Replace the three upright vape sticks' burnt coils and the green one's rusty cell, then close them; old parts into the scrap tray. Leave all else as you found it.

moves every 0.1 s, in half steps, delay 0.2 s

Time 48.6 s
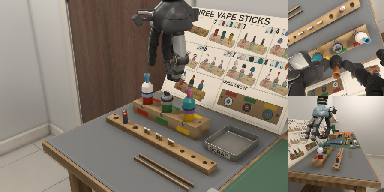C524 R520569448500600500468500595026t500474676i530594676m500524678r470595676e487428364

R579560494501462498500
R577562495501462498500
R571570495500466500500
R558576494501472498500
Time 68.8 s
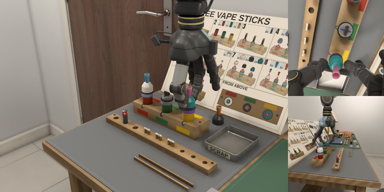C524 R525582435500600500570500572038t500468676i530605672m500530678r470608670e483428369

R498500499500598500500i500507494r500506494
R500500500500598500500i500508493r500505495
R500498500500592500500t500503500m500497500
R500500500500584500500t500507500m500494500e472500522
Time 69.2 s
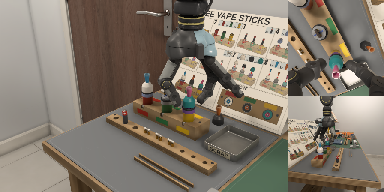C524 R525582435500600500600500504042t500466676i530619662m500532678r470621660e475428376

R500500500500562500500t500510500m500490500
R500500500498536499500t500502500i500500499m500497500r500500501
Rt500504499i500497502m500493498r500496503
R501500498501492498500t500507497i500493505m500490496r500493506
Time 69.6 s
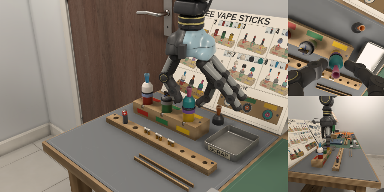C524 R525582435499600500587501451029t500472676i530624658m500525678r470624657e471428380

R501500498500464500500i500493506m500489497r500492506
R500498500500434500500t500508498i500495504m500489497r500492506
R500498500500414500500i500496502r500492506
R500498500500404500500i500496502r500492505
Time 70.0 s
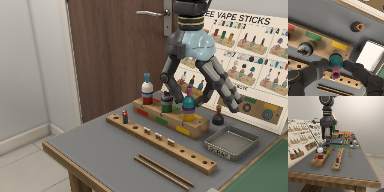C524 R525582435500600500593500464027t500474675i530613667m500523677r470617663e473428378

R500500500500402500500i500497502r500492505
R500498500500402500500i500492504r500492505
R500498500500402500500r500492505
R500500500499402502500i500494503r500492504e543506465
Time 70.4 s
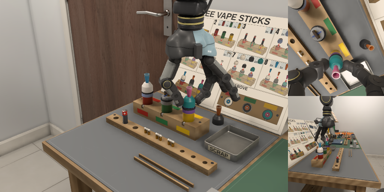C524 R525582435500600500593500536026t500474675i530609669m500524677r470607669e480428372

R500498500499402502500i500494503r500491504
R500498500502402501500i500493503r500493503
R500498500502402501500
R500498500500412500500
